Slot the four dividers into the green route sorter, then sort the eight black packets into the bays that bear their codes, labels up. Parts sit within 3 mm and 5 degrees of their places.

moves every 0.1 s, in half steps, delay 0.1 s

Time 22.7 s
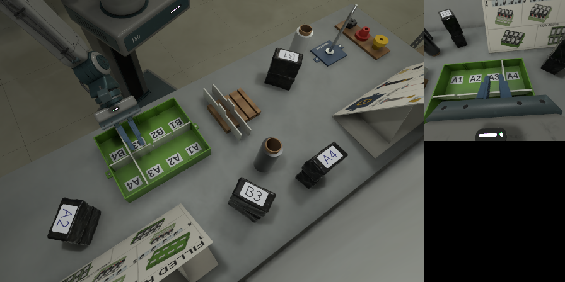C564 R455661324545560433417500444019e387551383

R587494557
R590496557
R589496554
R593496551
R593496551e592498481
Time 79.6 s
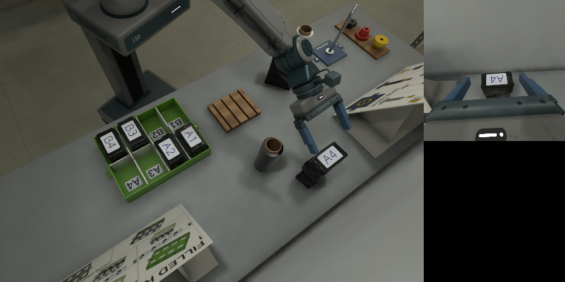C564 R580640318550553431419500442110e481562383

hold
hold
R504506491
R511518479
R517530471
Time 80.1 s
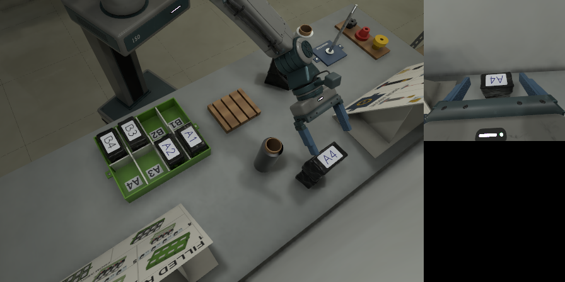C564 R580640317550553431419500442110e481563383

R518536469
R516536477
R509534487
R504530493499500502500
R502526496
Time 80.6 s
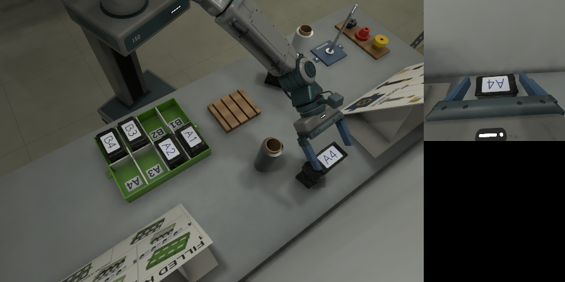C564 R584649311550553431419500442110e485573381

R501518498
R501508498
hold
R500500500500500500473
hold
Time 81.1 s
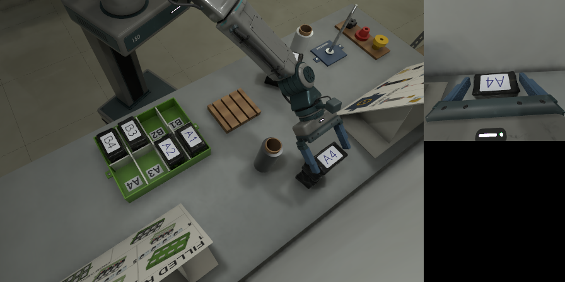C564 R584652310549553431419499442110e486576381

hold
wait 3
R500480500
R500460500
R500434500
R498422499
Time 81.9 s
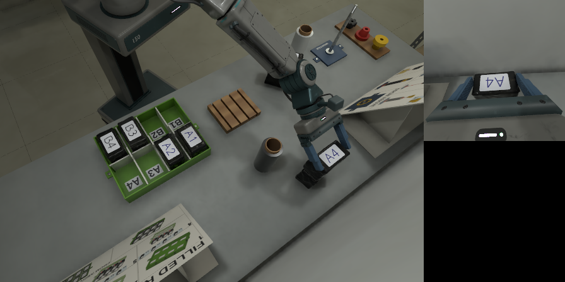C564 R584649310549553431419499442096e486574381

R498412499
R494414499
R480418499501502498500
R464426495501506498500
R445444494500518500500
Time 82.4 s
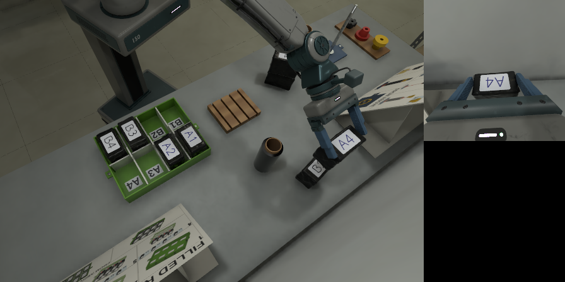C564 R582628310549553431419500442096e481560384

R428464493500530500500
R408484492500536500500
R392494488500538500500
R383502488499540502500
R382508490499540502500
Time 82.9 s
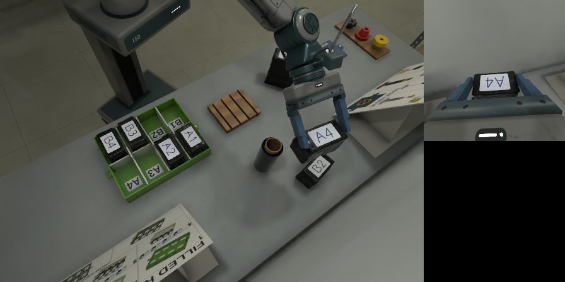C564 R562619309531553421407500463096e474548388

R383512493500538500500
R381514492500538500500
R381516492500540500500
R383518493499540502500
R383520493501540503500
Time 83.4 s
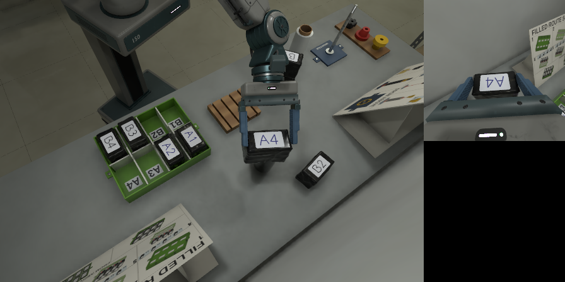C564 R529623306500553415400500500096e466540390

R380520493500540500500
R382524494500538500500
R384526495500538500500
R384528495500538500500
R387528497500538500500
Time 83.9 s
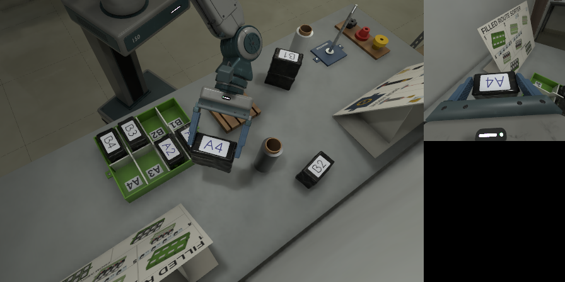C564 R499629304472553420406500534096e462540389

R387530497499538502500
R389532498499538502500
R389534498500536500500
R390536501500536500500
R392536501502536501500
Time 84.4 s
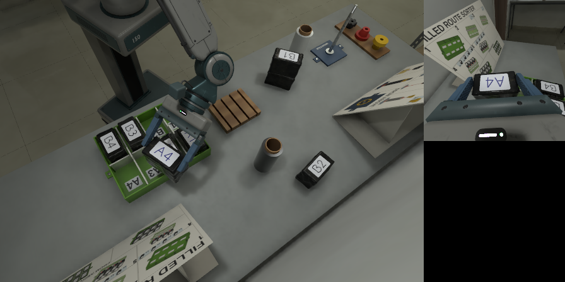C564 R472637304449553432420500560096e458542385

R394538501502536501500
R402540500500534500500e472530466
R415542500497530501500
R446542500500518500500
R479538501
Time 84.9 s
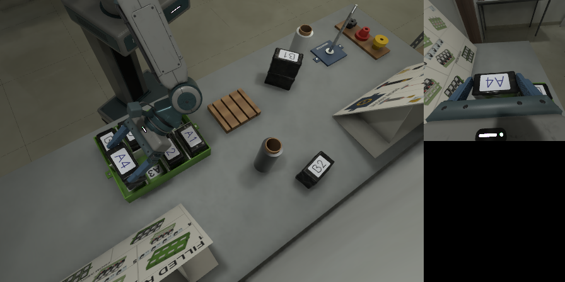C564 R444648304430553453444500583096e452551376

R497522501500500500500
hold
hold
hold
hold
R501514503
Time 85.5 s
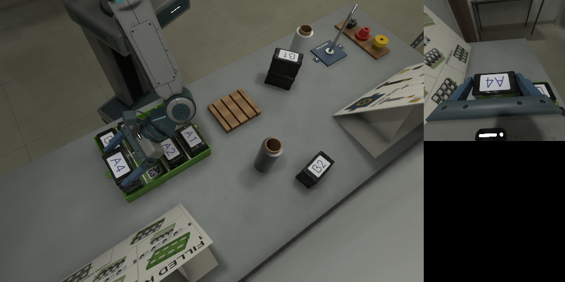C564 R443652304430553453445500583096e452552374

R500530504
R501546503
R499552502
R500548500
R500540500
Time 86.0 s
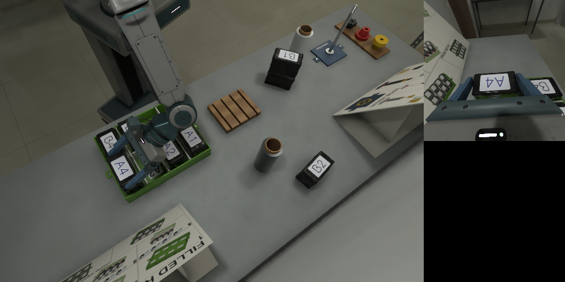C564 R443661304429553453445500583096e454558372

R502530501
R502520501
R502514501
R500508500
hold
